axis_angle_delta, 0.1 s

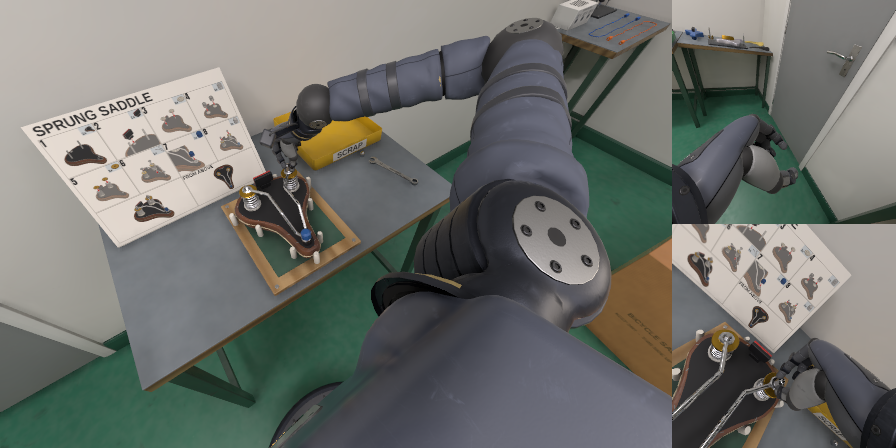R 534 -391 931, 0 0 -100, 100 -9 0, 1, tips 12 35 124, 19 57 126, 6 45 75, -10 40 67, -21 39 59. L 536 303 931, 68 -31 -67, -41 -91 0, 19, tips 15 -23 125, 15 -70 125, 7 -44 74, -10 -41 66, -21 -39 60. Base. Head -50 53. Camera 98 -56 1412, 38 -46 -80, -77 -64 0

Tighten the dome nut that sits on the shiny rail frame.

right position: 0.0 0.0 0.0; gripper: 0.0; thumb: 0.6 0.5 -0.1; index: -0.2 -0.3 -0.2; middle: 0.0 -0.1 -0.1; ring: 0.0 0.0 0.0; little: 0.0 0.0 -0.1
left position: 0.0 0.0 0.0; gripper: 1.9; thumb: 0.0 -0.1 0.0; index: -0.1 0.0 0.0; middle: 0.0 0.0 0.0; little: 0.0 0.0 0.0
base: 0.0 0.0 0.0
head: 0.1 0.0
